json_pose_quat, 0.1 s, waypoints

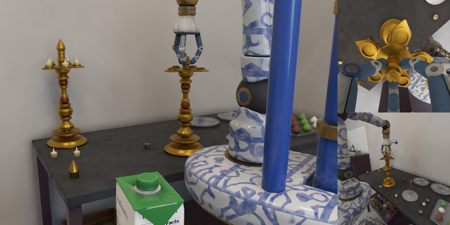R 397 -137 326, 0 1 -100, -99 15 0, 25, tips 0 -21 146, 18 10 145, -18 10 146. Base. Camera -339 850 443, 62 -75 -24, -77 -64 0
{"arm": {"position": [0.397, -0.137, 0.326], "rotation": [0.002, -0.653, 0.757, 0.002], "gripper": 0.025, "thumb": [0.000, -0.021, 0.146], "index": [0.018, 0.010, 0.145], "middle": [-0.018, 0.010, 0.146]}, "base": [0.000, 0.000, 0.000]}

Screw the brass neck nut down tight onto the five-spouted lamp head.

{"arm": {"position": [0.397, -0.136, 0.326], "rotation": [0.002, -0.679, 0.734, 0.002], "thumb": [0.000, -0.022, 0.146]}, "base": [0.001, 0.000, 0.000]}
